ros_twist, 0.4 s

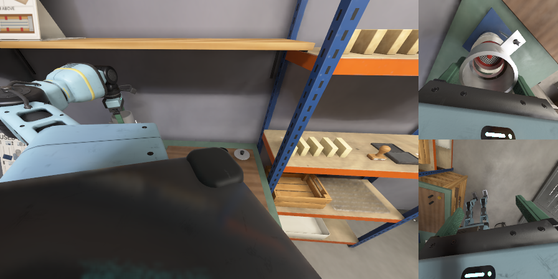R 431 -259 483, 0 -1 -100, 0 -100 1, 110. L -31 799 249, 0 0 -100, -9 -100 0, 89. Base. Head 64 38. Camera 86 78 598, 34 71 -62, 90 -44 0

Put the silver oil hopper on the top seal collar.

right_twist: {linear: {x: 0.000, y: 0.000, z: 0.000}, angular: {x: 0.00, y: 0.00, z: 0.00}}
right_gripper: {position: 0.110}
left_twist: {linear: {x: 0.000, y: -0.004, z: -0.020}, angular: {x: 0.00, y: 0.00, z: 0.00}}
left_gripper: {position: 0.081}
cmd_vel: {linear: {x: 0.000, y: 0.000}, angular: {z: 0.000}}
head: {pan: 0.00, tilt: 0.00}
